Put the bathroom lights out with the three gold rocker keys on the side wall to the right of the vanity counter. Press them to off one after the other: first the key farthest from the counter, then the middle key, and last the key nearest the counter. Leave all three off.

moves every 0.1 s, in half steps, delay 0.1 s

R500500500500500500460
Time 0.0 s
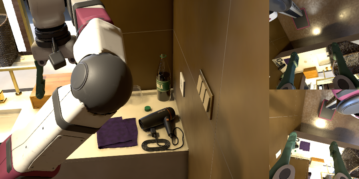C534 R455591383500600500400500495100e485556335 L308591384500600500400500495100e289548329

R511510509502500494460
R531524522502500484460
R550538536504502475500
R564550547506502469500
R574554552507500465460
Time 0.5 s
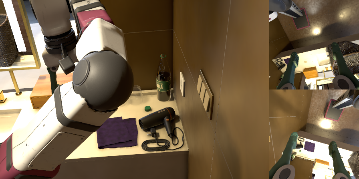C534 R463598389514599502401514496091e486556338 L308591384500600500400500495100e289548329

R578554553508500463460
R580552550508500463460
R580552547509498462460
R581550545511498463460
R582548544510498465460
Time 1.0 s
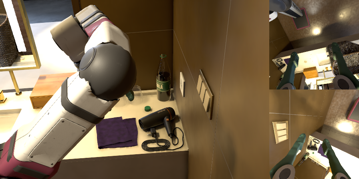C534 R487614404549587510413549498043e487557347 L308591384500600500400500495100e289548329

R584548542510498465460
R585548541510496465466
R587546537510496467500
R588544533510494467500
R580536527510494470500
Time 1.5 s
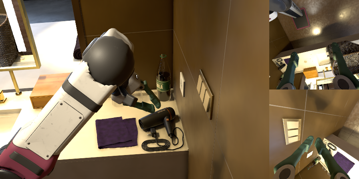C534 R508627414571569517430572501002e485558355 L308591385500600500400500495100e289548329

R565528520508494476500
R541518512505496486500
R516506505
hold
hold
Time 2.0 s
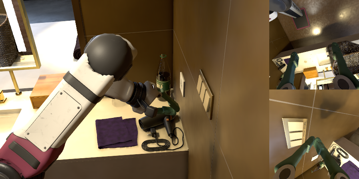C534 R521632418579557522441581502000e484560363 L308591385500600500400500495100e289548329

R498498499
hold
R520500500500502497500
R548498500498506493500
R567496499496508492500
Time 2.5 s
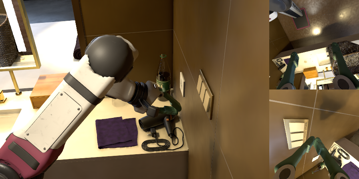C534 R524632418580556521443582503000e485560363 L307591384500600500400500495100e289548329

R570496498496508492500
R560498498498506493500
R541498499
R523498500
R514498501
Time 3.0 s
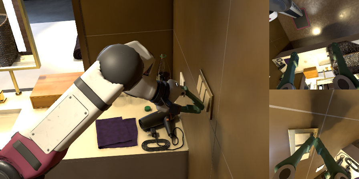C534 R539631418584552516447585503000e488565363 L308591385500600500400500495100e289548329

R512498501
R512498501
R499500502500498500500
R482500507503496500500
R474502523508492503500
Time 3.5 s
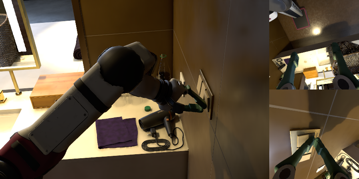C534 R540631418584552517447585503000e489566363 L307591384500600500400500495100e289548329

R476500547511486506500
R490498553512486504500
R507496543510486503500
R516498528508490503500
R518502509
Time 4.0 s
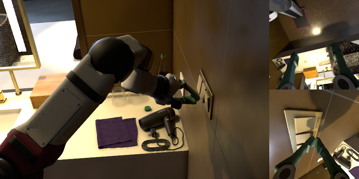C534 R537631429579552531444582505000e485563368 L307592385500600500400500495100e289548329

R517502501
R516500499
R499498502502498501500
R481498505503496502500
R474502520505492509500
